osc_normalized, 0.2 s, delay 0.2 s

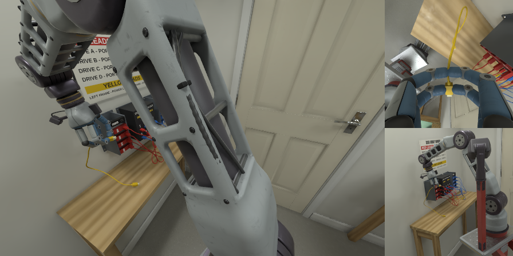R 778 115 1122, -11 -22 -97, 89 -46 0, 0, tips 18 -7 130, 18 5 130, -18 13 130, -18 -13 130. Base. Camera 277 132 1414, 65 -56 -51, -65 -76 0

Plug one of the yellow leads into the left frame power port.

[-0.019, -0.052, 0.280, -0.039, 0.004, 0.344, 1.00, 0.000, 0.000, 0.000, 0.000, 0.000, 0.000, 0.000, 0.000, 0.000, 0.000, 0.000, 0.000, 0.000, 0.000, 0.000]
